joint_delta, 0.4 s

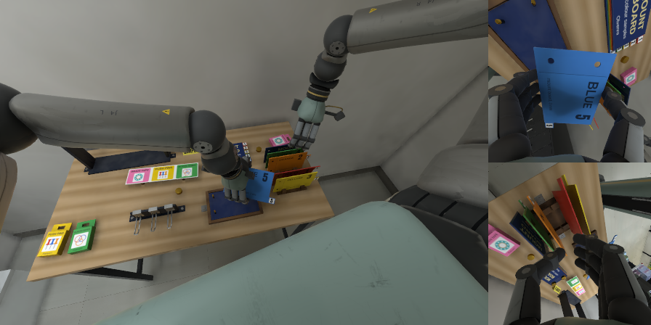R joints -41 126 26 108 -60 40 -15, 432 -344 190, -23 30 -93, -81 47 35, 13, tips 0 -16 145, 23 14 147, 0 15 147, -23 15 147. L joints 97 2 -103 113 -62 -13 -20, 393 -137 123, 16 -30 -94, 76 -58 31, 96, tips 0 60 145, 23 -53 146, 0 -53 146, -23 -54 146. Torso joints 760. Base. Head -22 55. Camera 122 -29 655, 53 -21 -82, -37 -93 0

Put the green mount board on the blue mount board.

R502546481531515370387500t500500500i500500500m500500500r500500500 L476454495418407601681485t500491501i500505501m500505501r500505501 B500500500
